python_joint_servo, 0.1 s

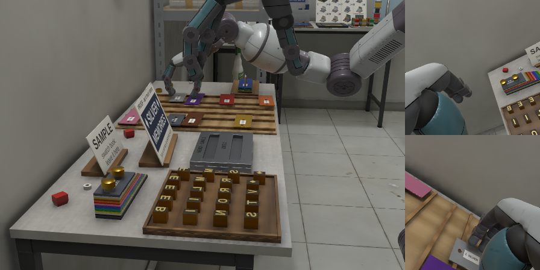R joints 56 33 -15 97 28 -75 17, 832 -340 41, 9 0 -100, 100 0 9, 53, tips 22 22 153, 30 95 154, 6 95 155. L joints 61 95 -24 127 72 -70 50, 580 468 291, 0 0 -100, -98 -20 0, 119, tips 22 14 152, 30 -130 154, 6 -130 154. Torso joints 441. Base. Camera 545 1114 415, 14 -93 -34, -99 -15 0
right.servo_j([0.978, 0.583, -0.260, 1.692, 0.497, -1.306, 0.295])
right.gripper.move(0.053)
right.move_thumb(0.022, 0.022, 0.153)
right.move_index(0.030, 0.095, 0.154)
right.move_middle(0.006, 0.095, 0.155)
left.servo_j([1.060, 1.661, -0.411, 2.215, 1.264, -1.229, 0.870])
left.gripper.move(0.119)
left.move_thumb(0.022, 0.014, 0.152)
left.move_index(0.030, -0.130, 0.154)
left.move_middle(0.006, -0.130, 0.154)
torso.move(0.441)
base.move(0.000, 0.000, 0.000)

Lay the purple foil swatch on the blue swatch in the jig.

right.servo_j([0.977, 0.582, -0.260, 1.691, 0.497, -1.304, 0.295])
right.move_thumb(0.022, 0.021, 0.153)
right.move_middle(0.006, 0.094, 0.155)
